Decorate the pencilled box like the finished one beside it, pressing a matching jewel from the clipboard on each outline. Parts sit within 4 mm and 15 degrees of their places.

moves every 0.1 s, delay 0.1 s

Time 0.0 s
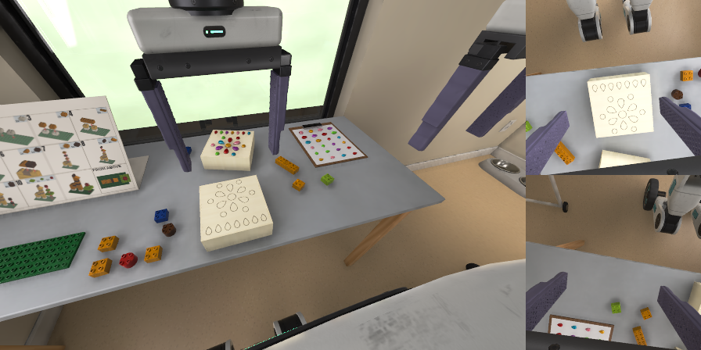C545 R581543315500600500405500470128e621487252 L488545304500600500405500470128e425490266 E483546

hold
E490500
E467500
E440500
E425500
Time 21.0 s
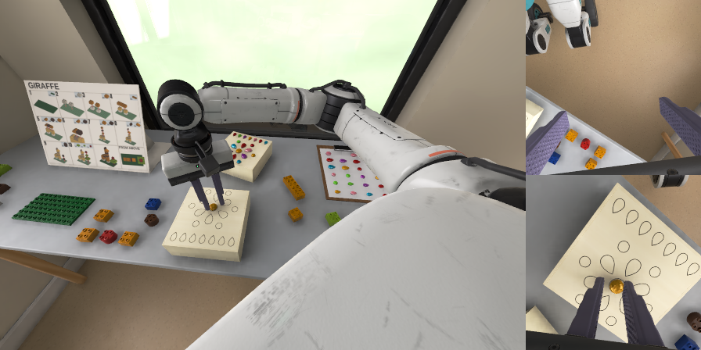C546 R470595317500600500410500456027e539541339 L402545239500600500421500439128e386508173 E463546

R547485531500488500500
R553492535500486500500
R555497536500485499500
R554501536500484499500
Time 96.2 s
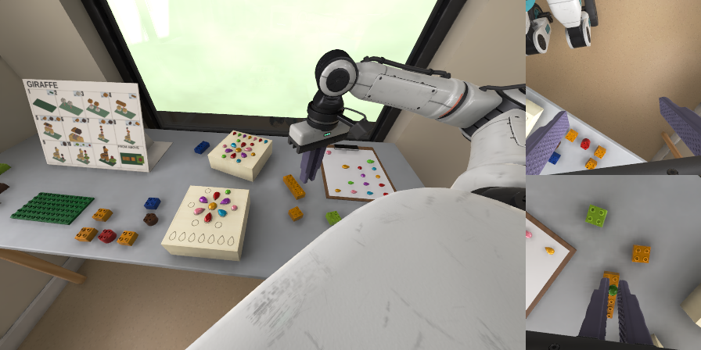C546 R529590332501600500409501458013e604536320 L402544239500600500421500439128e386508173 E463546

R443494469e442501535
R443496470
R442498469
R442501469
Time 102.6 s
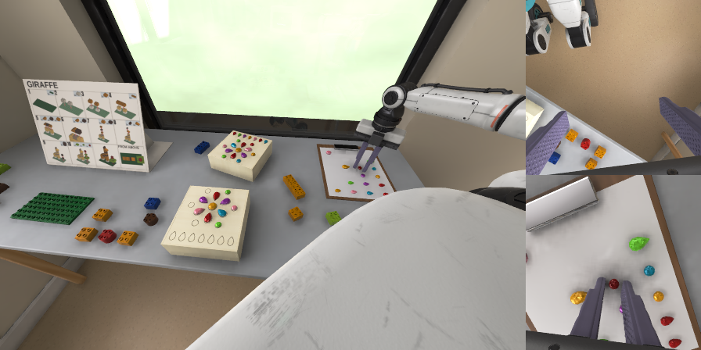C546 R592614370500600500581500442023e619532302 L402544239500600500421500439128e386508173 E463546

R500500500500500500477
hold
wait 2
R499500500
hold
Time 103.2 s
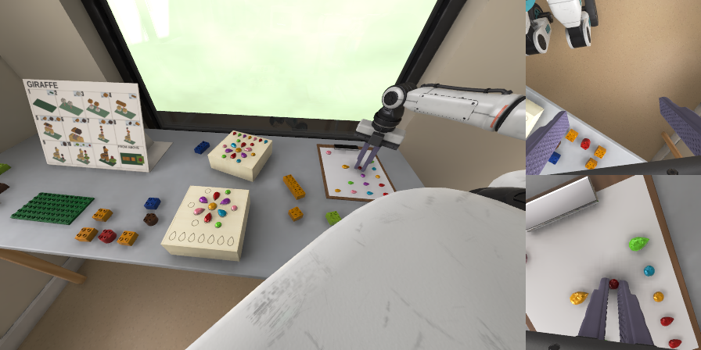C546 R592614370500600500581500442013e619532302 L402544239500600500421500439128e386508173 E463546

hold
hold
R500492499
R498483498
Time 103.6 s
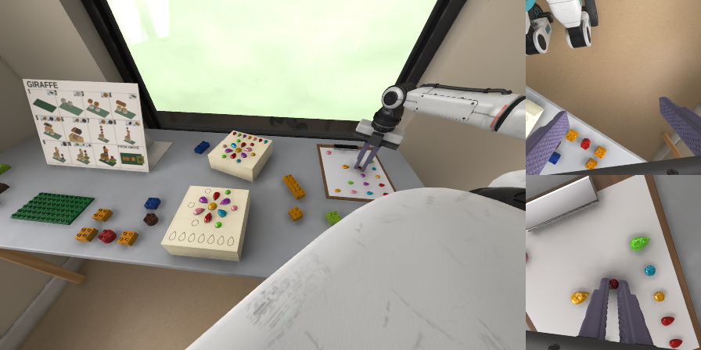C546 R592614370500600500581500442013e619532302 L402544239500600500421500439128e386508173 E463546

R486472493
R472467487
R459469480e500503501
R449474475e497505506
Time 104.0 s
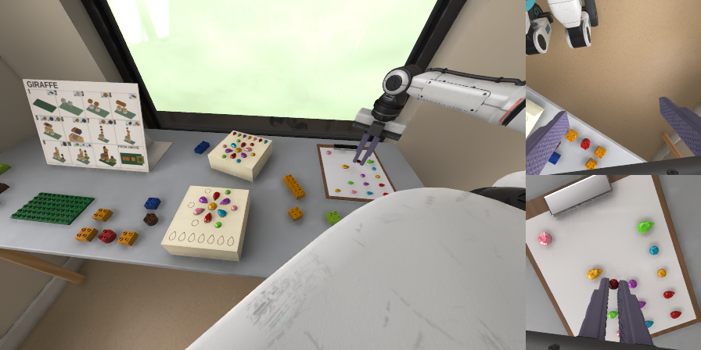C546 R584601366500600501581500442013e620532300 L402544239500600500421500439128e386508173 E463546

R444480473
R442485472
R441488471
R441489471
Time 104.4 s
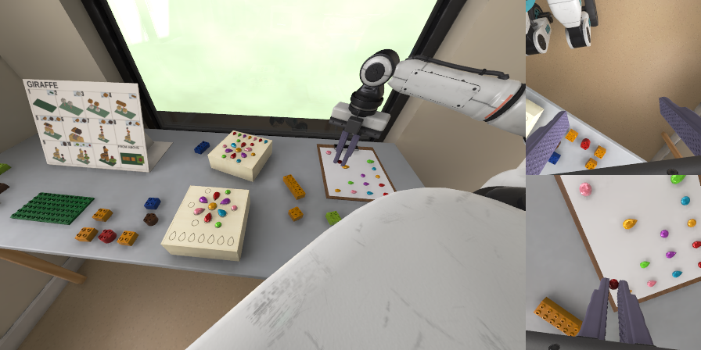C546 R559593354501600501581500442013e617533305 L402544239500600500421500439128e386508173 E463546

R441491471
R441493472
R441494472
R441494471500499501500e458502536
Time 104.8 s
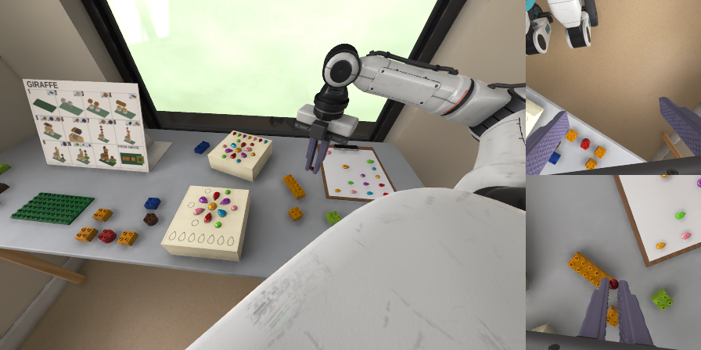C546 R534589341501600500581500442013e606535318 L402544239500600500421500439128e386508173 E463546

R441496471e452500534
R441497471e445498532
R441498471
R441498472
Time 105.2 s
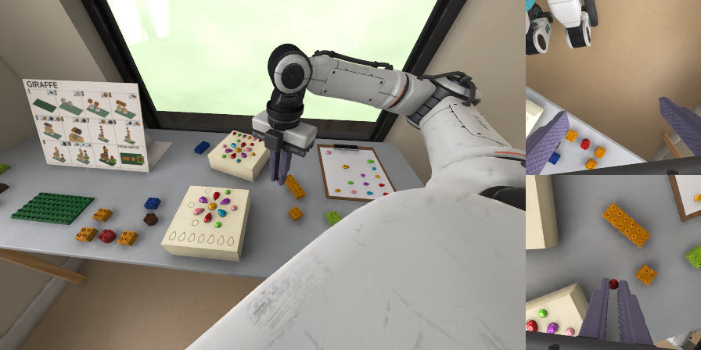C546 R508587328501600501582500443013e584535333 L402544239500600500421500439128e386508173 E463546

R441500472
R441501471
R441502471
R442504472e437499497
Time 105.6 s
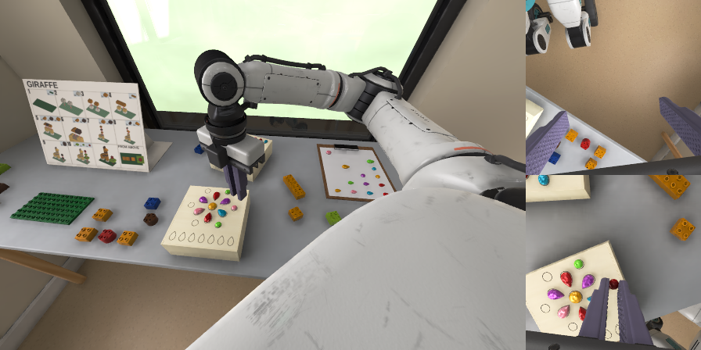C546 R482587316501600500582500442013e555535340 L402544239500600500421500439128e386508173 E463546

R446507474e443498492
R452510477e451500489
R466511484
R482511492
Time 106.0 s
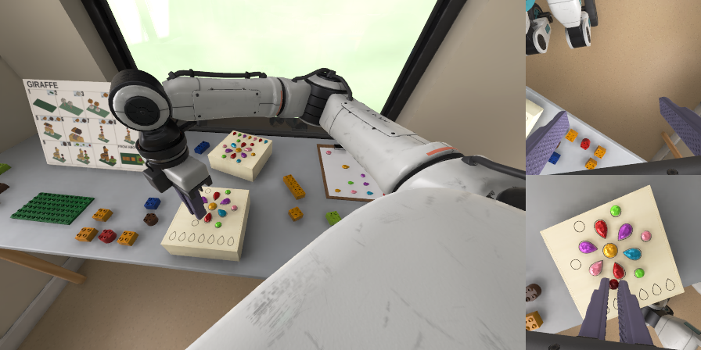C546 R461591305501600501582500442013e529535336 L402544239500600500421500439128e386508173 E463546

R493506498
R498502500
hold
hold
R500507500
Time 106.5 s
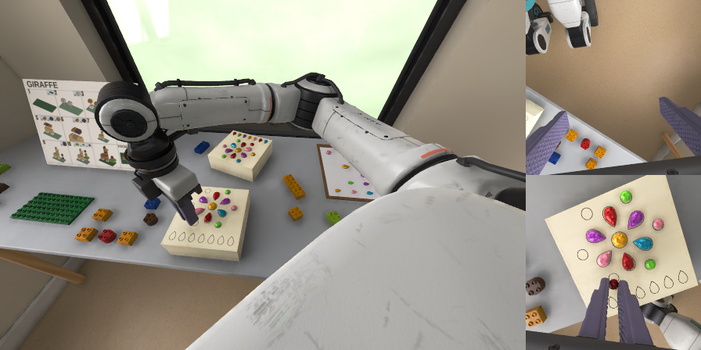C546 R457593303500600500582500442013e525536335 L402544239500600500421500439128e386508173 E463546

R500514500
R500514500
R500510501
R500508500
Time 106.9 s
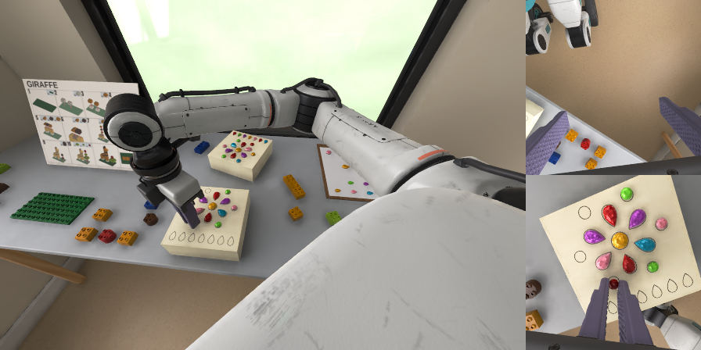C546 R457597303500600500582500442013e525539335 L402544239500600500421500439128e386508173 E463546

R500506500
hold
hold
R500503500499500500510
